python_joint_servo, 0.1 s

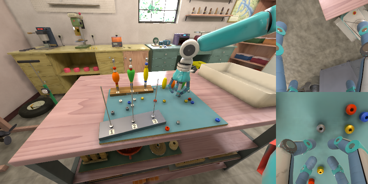R joints 40 76 -65 100 77 -66 -96, 392 -442 59, -1 0 -100, -65 76 0, 29, tips 0 -22 123, 21 0 123, 0 21 123, -21 0 123. L joints 88 60 -59 91 -79 107 -37, 476 258 403, 0 0 -100, 0 -100 0, 126, tips 0 73 123, 73 0 123, 0 -73 123, -73 0 123. Torso joints 588. Base. Head -32 34. Camera 151 -46 340, 70 -43 -57, -52 -85 0
right.servo_j([0.699, 1.327, -1.131, 1.742, 1.349, -1.148, -1.681])
right.gripper.move(0.029)
right.move_thumb(0.000, -0.022, 0.123)
right.move_index(0.021, 0.000, 0.123)
right.move_middle(0.000, 0.021, 0.123)
right.move_ring(-0.021, 0.000, 0.123)
left.servo_j([1.543, 1.047, -1.029, 1.594, -1.373, 1.863, -0.646])
left.gripper.move(0.126)
left.move_thumb(0.000, 0.073, 0.123)
left.move_index(0.073, 0.000, 0.123)
left.move_middle(0.000, -0.073, 0.123)
left.move_ring(-0.073, 0.000, 0.123)
torso.move(0.588)
base.move(0.000, 0.000, 0.000)
head.move(-0.551, 0.601)

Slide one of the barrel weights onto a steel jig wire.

right.servo_j([0.672, 1.347, -1.126, 1.681, 1.381, -1.114, -1.769])
right.gripper.move(0.030)
left.servo_j([1.543, 1.047, -1.029, 1.593, -1.373, 1.863, -0.647])
head.move(-0.549, 0.601)
